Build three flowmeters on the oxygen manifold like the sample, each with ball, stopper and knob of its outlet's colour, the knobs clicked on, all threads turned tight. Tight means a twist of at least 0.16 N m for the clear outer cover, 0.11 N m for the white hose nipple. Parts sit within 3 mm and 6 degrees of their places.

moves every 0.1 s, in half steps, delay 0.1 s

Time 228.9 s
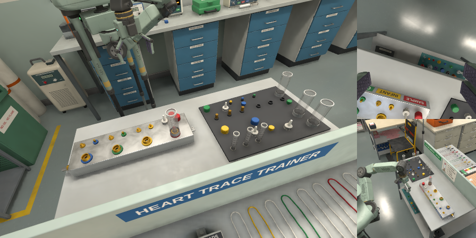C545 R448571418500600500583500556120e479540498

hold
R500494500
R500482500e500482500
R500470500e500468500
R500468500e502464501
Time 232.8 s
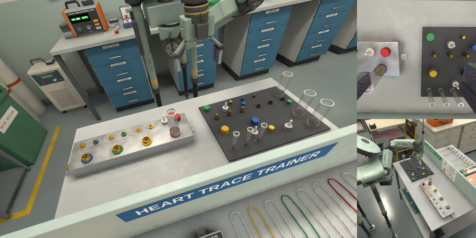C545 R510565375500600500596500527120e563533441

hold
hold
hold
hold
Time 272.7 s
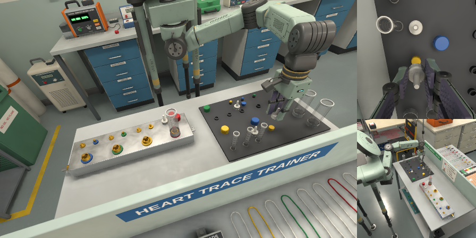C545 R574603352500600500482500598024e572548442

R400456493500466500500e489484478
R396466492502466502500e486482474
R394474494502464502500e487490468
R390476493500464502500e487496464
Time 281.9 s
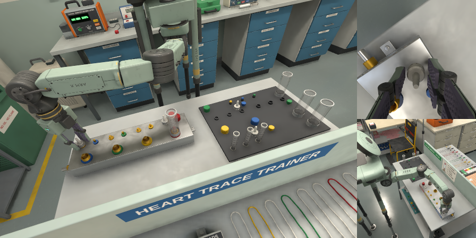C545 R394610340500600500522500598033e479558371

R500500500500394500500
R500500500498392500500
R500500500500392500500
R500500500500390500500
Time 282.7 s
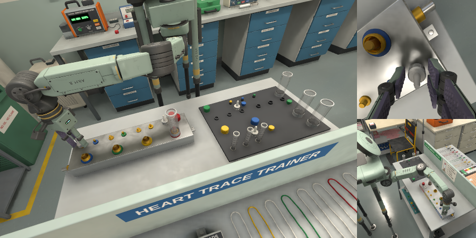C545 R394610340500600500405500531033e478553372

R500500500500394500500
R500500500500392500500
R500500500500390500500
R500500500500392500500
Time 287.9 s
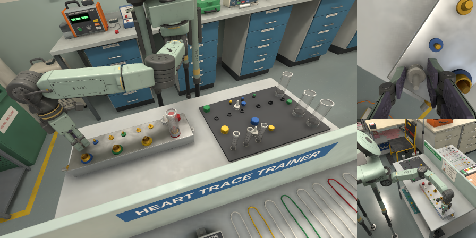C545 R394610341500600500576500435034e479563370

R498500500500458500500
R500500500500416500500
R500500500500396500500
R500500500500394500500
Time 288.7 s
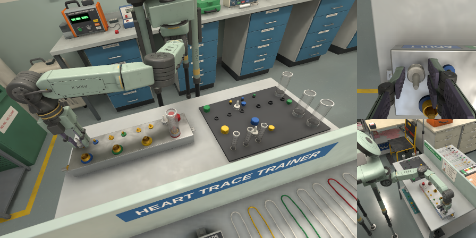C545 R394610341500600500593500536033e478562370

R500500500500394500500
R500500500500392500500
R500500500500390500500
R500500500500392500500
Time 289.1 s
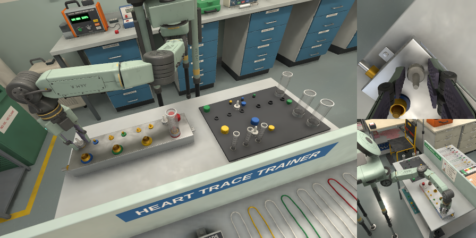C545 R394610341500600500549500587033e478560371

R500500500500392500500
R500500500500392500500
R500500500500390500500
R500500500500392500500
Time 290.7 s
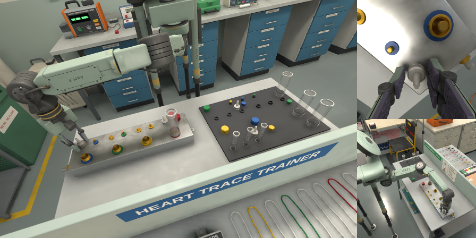C545 R394610340500600500457500410033e478548374

hold
R500500500500500500484
hold
hold
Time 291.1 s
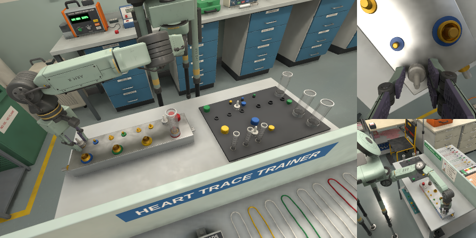C545 R394610340500600500468500405033e478548374

hold
hold
hold
hold
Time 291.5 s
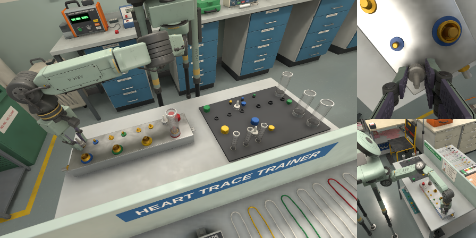C545 R394610340500600500467500405025e478548374

R500500500500500500490
R500500500500508500500
R500500500500544500500
R500500500500582500500
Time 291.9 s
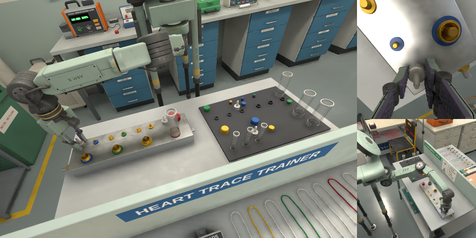C545 R394610340500600500466500406024e478548374

R500500500500604500500
R500500500500608500500
R500500500500608500500
R500500500500608500500
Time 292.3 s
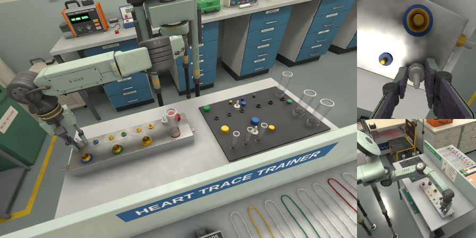C545 R394610340500600500420500440024e478551373

R500500500500610500500
R500500500500608500500
R500500500500606500500
R500500500500608500500
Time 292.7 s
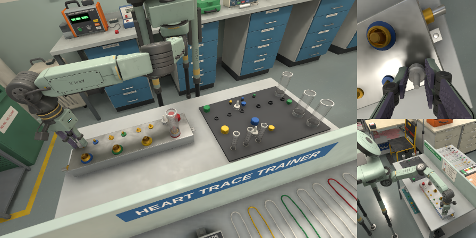C545 R394610340500600500403500523024e478554372

R500500500500608500500
R500500500500606500500
R500500500500608500500
R500500502500608500500
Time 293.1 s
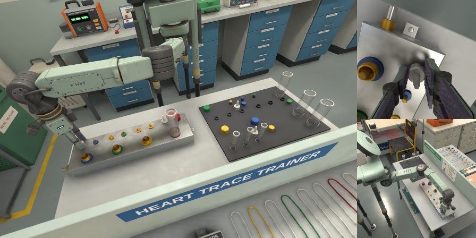C545 R394610340500600500448500585024e479557371

R500500502500608500500
R500500502500608500500
R502500500500608500500
R502500500500610500500
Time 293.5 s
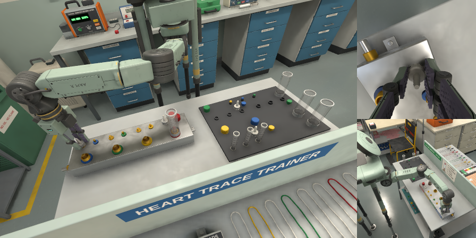C545 R394611340500600500521500598024e479559371

R502500500500608500500
R502500502500608500500
R502500502500608500500
R502500500500608500500
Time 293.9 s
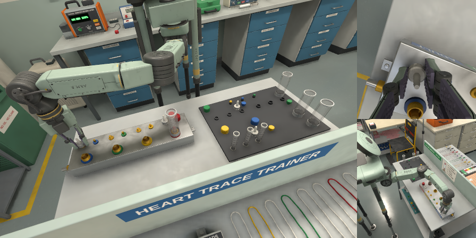C545 R394611340500600500579500561024e478561370

R502500500500610500500
R502500500500610500500
R502500500500610500500
R502500500500602500500
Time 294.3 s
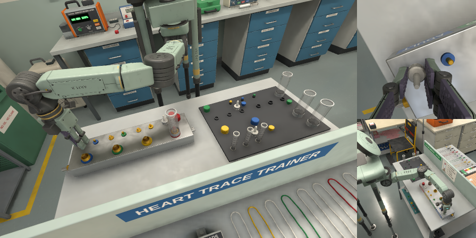C545 R394611340500600500598500479024e478562370

R502500500500564500500
R502500500500524500500
hold
R502500500500500500500
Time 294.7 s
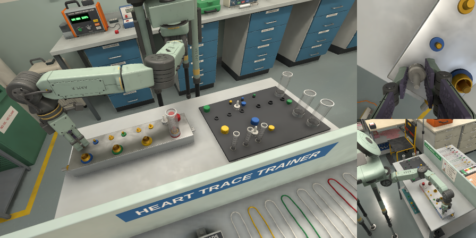C545 R394611340500600500576500435024e478563370

R502500500500500500510
R502500500500500500509
hold
hold
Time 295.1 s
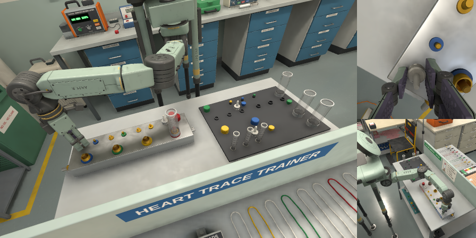C545 R394611340500600500576500435029e478563370

R500500500500492500500
R500500500500456500500
R500500500500416500500
R498500500500394500500
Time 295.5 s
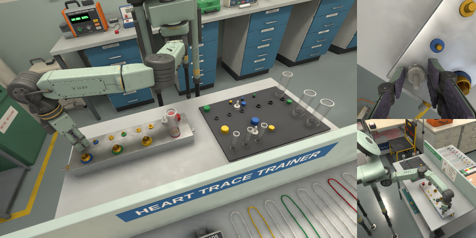C545 R394611341500600500579500439033e479563370

R498500500500390500500e498502500
R500500500500392500500
R500500500500392500500
R500500500500390500500
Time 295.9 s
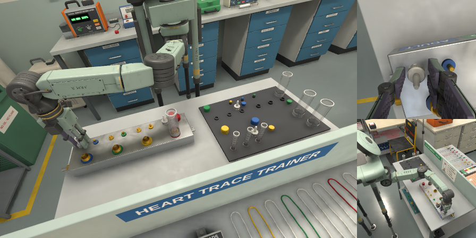C545 R394611341500600500598500517033e478562370

R500500500500392500500
R502500500500392500500
R500500500500392500500
R500500500500392500500
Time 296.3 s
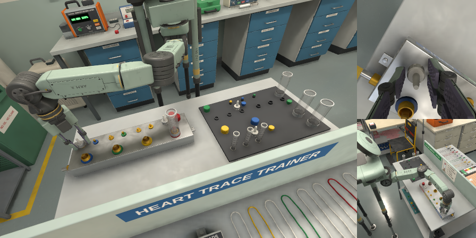C545 R394611340500600500565500576033e478561370

R500500500500394500500
R500500500500390500500
R500498500498392500500
R500500500498392500500
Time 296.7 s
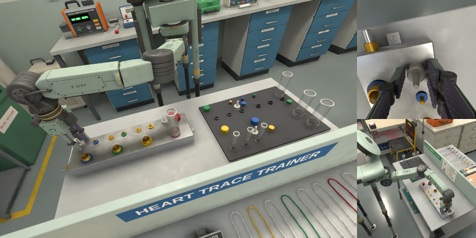C545 R394611340500600500483500599033e478559371

R500500500500392500500
R500500500500390502500
R500498500500392500500
R500500500500392500500
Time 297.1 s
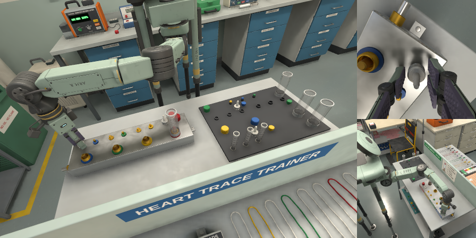C545 R394611340500600500418500558033e479556371

R500500500500392500500
R500500500500392500500
R500500500500392500500
R500500500500392500500
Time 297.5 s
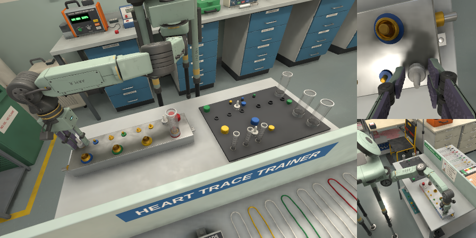C545 R394611340500600500401500484033e478553372

R500500500500392500500
R500498500500392500500
R500500500500398500500
R500500500500432500500
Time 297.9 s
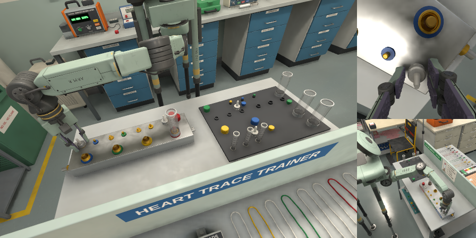C545 R394611340500600500433500426033e478550373

hold
hold
R500500500500500500484
hold
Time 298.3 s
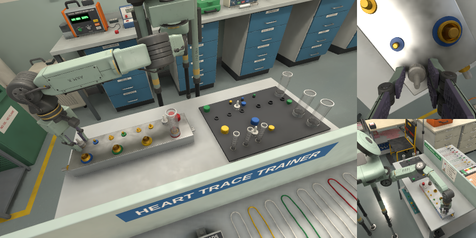C545 R394611340500600500467500406033e478548374

hold
hold
hold
hold
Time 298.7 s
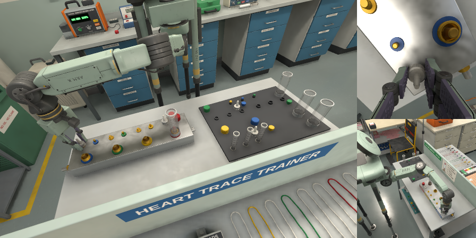C545 R394611340500600500468500405025e478548374

hold
R500500500500502500490
R500500500500508500500
R500500500500546500500
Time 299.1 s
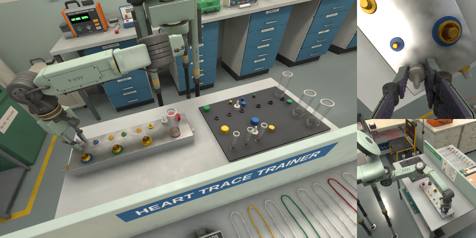C545 R394611340500600500467500406024e478548374

R500500500500586500500
R500500500500608500500
R500500500500612502500
R500500500500612502500
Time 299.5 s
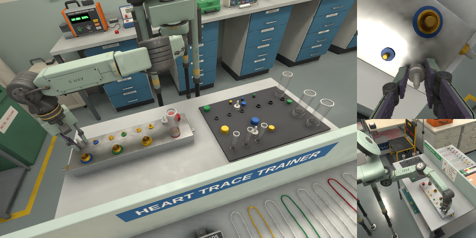C545 R394611340501600500425500434024e478551373

R500500500500614500500
R500500500500614500500
R500500502500614500500
R500500502500614500500
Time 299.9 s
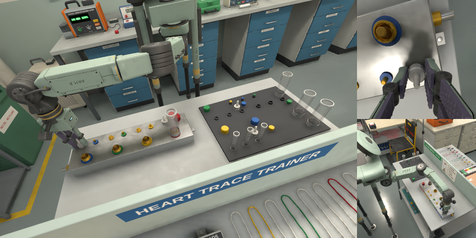C545 R394611340500600500400500499024e478554372

R500500502500612500500
R500500502502612500500
R500500502502614500500
R502500502500616500500
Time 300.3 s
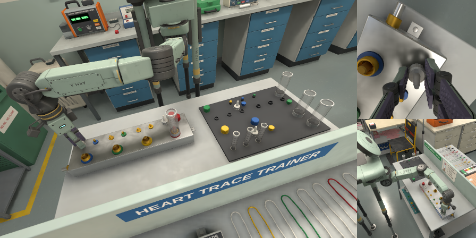C545 R394611340500600500438500578024e479557371

R502500502500616500500
R502500502500614500500
R502500502500612500500
R502500500500612498500
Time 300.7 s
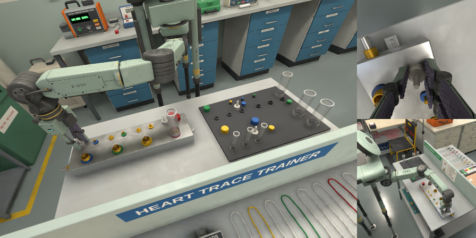C545 R394611340500600499516501599024e479559371

R502500500500612498500
R502500500500610500500
R502500500500614500500
R502500500500612498500
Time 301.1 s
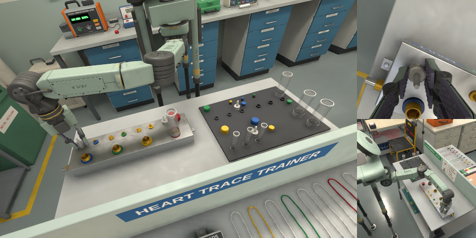C545 R394611340500600500582501557024e479561370

R502500500500610498500
R502500500500590500500
R502500500500568500500
R502500500500560498500
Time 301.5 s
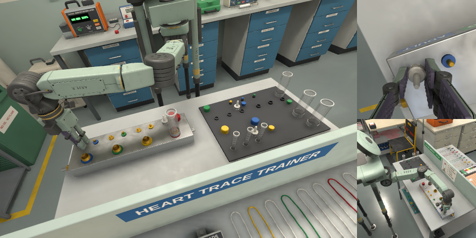C545 R394611340500600500599500486024e479562370

R502500500500558498500
R502500500500556500500
R502500500500554500500
R502500500500534500500
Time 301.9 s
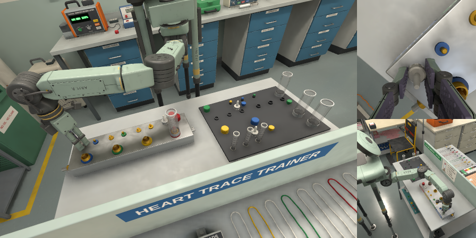C545 R394611340500600500585500448025e479563370

hold
R500500500500504500500
hold
hold
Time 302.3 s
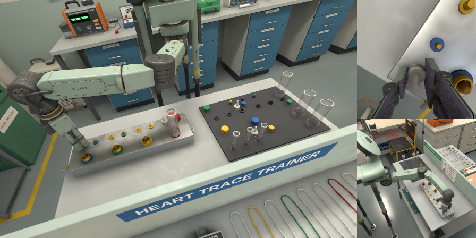C545 R394611340500600500577500436024e479563370

R502500500500502500511
hold
hold
hold
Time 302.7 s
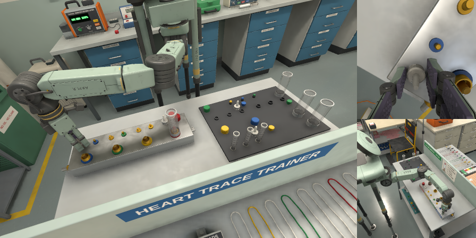C545 R394611340500600500576500435034e479563370

hold
hold
R500486500500498500500
R504468501
R510444502500494500500
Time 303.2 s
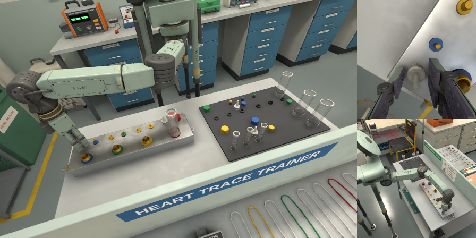C545 R394609340500600500577500436035e479563370

R520430501500488498500
R532432501500480500500
R546446501500474500504e540476504
R558466503500468500500e556478505
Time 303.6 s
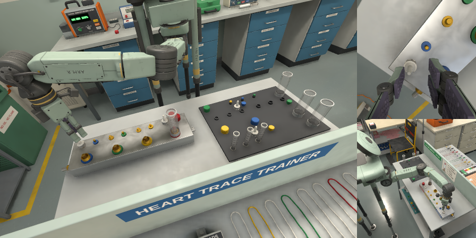C545 R399596341500600500583500444035e481556371

R564478504500462500500e564470508
R566484504500460498500e567468512
R568486502500460498500
R568488502502462500500
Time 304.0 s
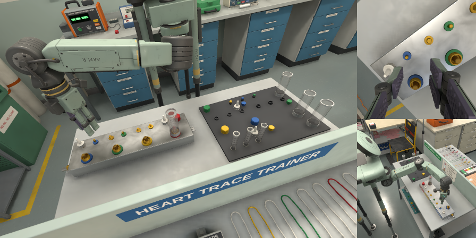C545 R413591341500600499595500468039e494550372

R566486502502462500500
R566486504502462500500
R568486504500460498500
R568486502500462498500
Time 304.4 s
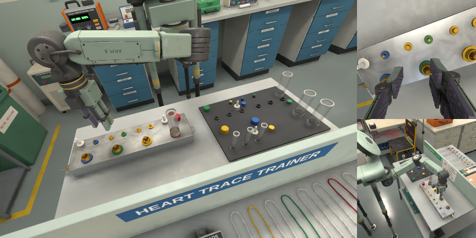C545 R425589342500600500600500492039e507548375

R566486502500462500500
R566488504500462500500
R566488504502462500500
R568486504502460500500
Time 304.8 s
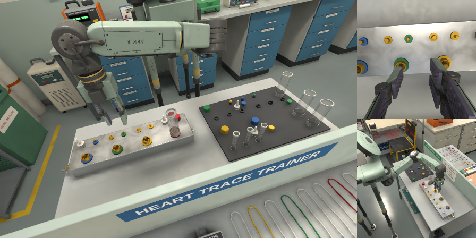C545 R441586343500600499597500524039e519545380

R568486502500460498500e549496526
R566486502500462498500e547500525
R566486502500462500500
R568488504502462500500
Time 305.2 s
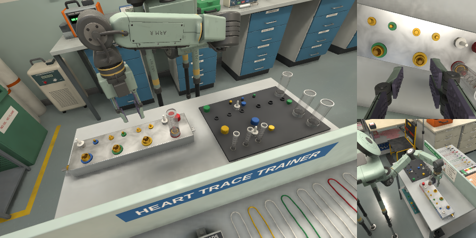C545 R455583343500600499586500550039e530544386

R566488504502462500500
R566490502500460498500
R566494504500462498500
R568498504500462500500
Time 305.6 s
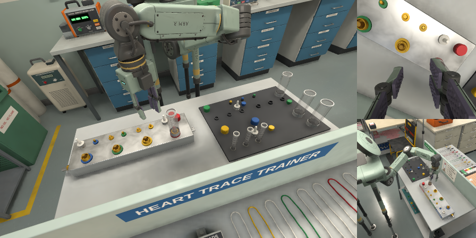C545 R469580344500600500569500573039e540542393

R568500502500462500500
R566500502500462500500
R566500504500462500500
R566500504500460500500
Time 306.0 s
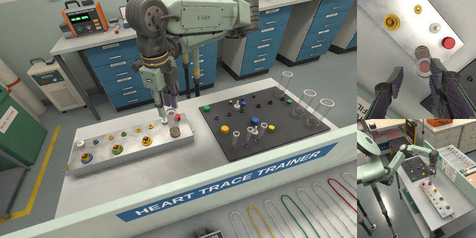C545 R482580345500600500549501587039e549542402

R568502502502460498500
R566504502502462498500
R566508504500462500500
R566512504500462500500
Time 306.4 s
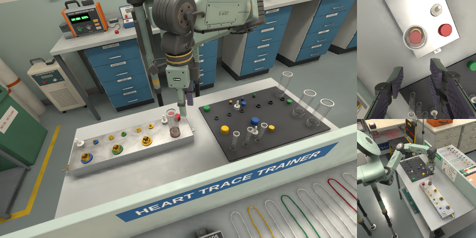C545 R498581346500600500519500598039e555541410

R568514504500462500500
R566514502500462500500
R568514502500460498500
R566512502500460498500
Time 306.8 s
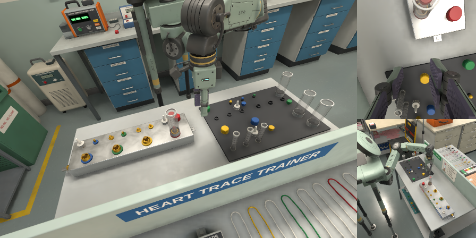C545 R512584346500600500491500600039e561542419

R566514504500462500500
R566514504500462500500
R566514504500462500500
R566512504500462500500
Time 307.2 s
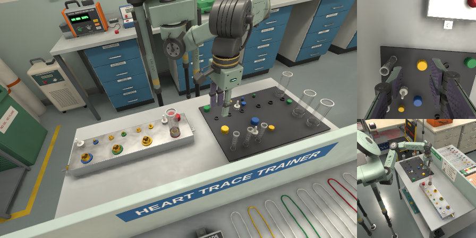C545 R526587347500600500463500593039e565542426

R568514502500462500500
R568514502500462498500
R566514504500460498500
R566512504500462500500
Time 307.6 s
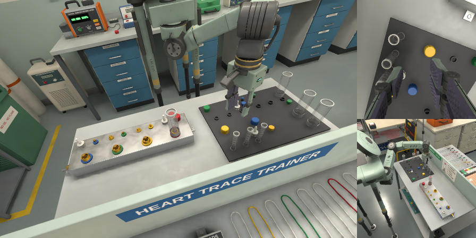C545 R540590348500600500439500579039e568543432

R566516504500462500500
R560526503500464500500
R552538502500470498500
R540556502498476498500
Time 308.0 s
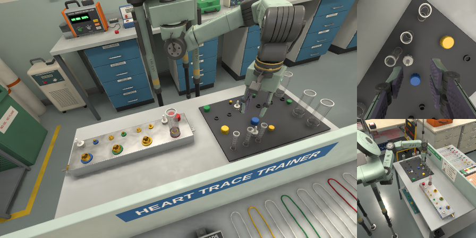C545 R553594349499600500420499560039e569544436

R528570500498484500500
R514562500500492500500e509520505
R506542501
R500520500
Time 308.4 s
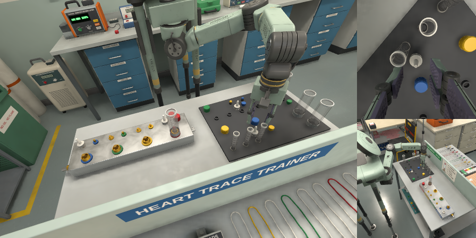C545 R558606349500600500414500551039e572549438

hold
hold
R500498500
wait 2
R502526500
